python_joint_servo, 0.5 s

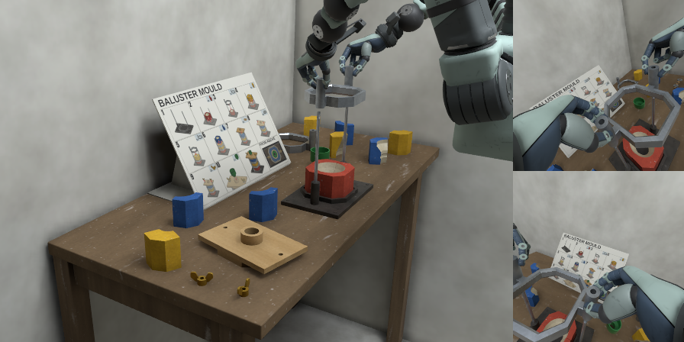R joints 146 65 54 133 44 3 -2, 451 -151 319, 6 60 -80, 100 -8 2, 15, tips 13 26 104, 20 54 105, 5 53 105, -9 36 47. L joints 164 7 14 123 -17 -5 8, 451 26 319, -12 -44 -89, -96 29 -1, 14, tips 13 -26 104, 21 -53 106, 5 -53 105, -8 -36 47. Torso joints 751. Base. Camera -98 1198 598, 49 -79 -36, -85 -53 0
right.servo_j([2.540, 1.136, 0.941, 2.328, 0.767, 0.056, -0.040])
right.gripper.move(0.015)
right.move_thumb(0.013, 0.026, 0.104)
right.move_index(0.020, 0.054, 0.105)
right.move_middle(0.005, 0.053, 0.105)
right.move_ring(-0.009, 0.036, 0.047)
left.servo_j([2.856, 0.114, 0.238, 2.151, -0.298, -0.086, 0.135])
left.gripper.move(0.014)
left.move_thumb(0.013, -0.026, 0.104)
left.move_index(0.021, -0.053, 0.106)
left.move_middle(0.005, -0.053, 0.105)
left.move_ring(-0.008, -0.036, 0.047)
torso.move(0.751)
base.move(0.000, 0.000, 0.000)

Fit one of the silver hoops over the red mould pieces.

right.servo_j([2.507, 1.148, 0.920, 2.351, 0.739, 0.115, -0.055])
right.gripper.move(0.000)
right.move_thumb(0.013, 0.041, 0.099)
right.move_index(0.018, 0.046, 0.102)
right.move_middle(0.005, 0.045, 0.101)
left.servo_j([2.816, 0.115, 0.229, 2.165, -0.307, -0.036, 0.092])
left.gripper.move(0.000)
left.move_thumb(0.014, -0.042, 0.099)
left.move_index(0.019, -0.043, 0.102)
left.move_middle(0.005, -0.046, 0.103)
